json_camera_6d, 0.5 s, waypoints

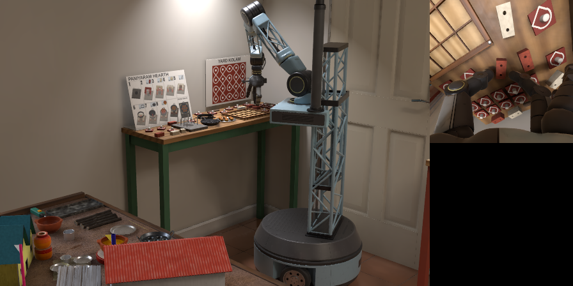R 270 -269 3866, 0 96 29, -19 -28 94, 31, tips 0 -28 176, 30 124 157, 0 26 178, -30 124 157. Base. Camera 770, 0 -97 -25
{"arm": {"position": [0.270, -0.269, 3.866], "rotation": [-0.982, 0.054, -0.180, -0.188, -0.282, 0.941], "gripper": 0.031, "thumb": [0.000, -0.028, 0.176], "index": [0.030, 0.124, 0.157], "middle": [0.000, 0.026, 0.178], "ring": [-0.030, 0.124, 0.157]}, "base": [0.000, 0.000, 0.000]}

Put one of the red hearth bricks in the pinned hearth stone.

{"arm": {"position": [0.270, -0.245, 3.871], "rotation": [-0.982, 0.054, -0.179, -0.187, -0.282, 0.941], "gripper": 0.031, "thumb": [0.000, -0.028, 0.176], "index": [0.030, 0.125, 0.157], "middle": [0.000, 0.026, 0.178], "ring": [-0.030, 0.125, 0.157]}, "base": [0.000, 0.000, 0.000]}
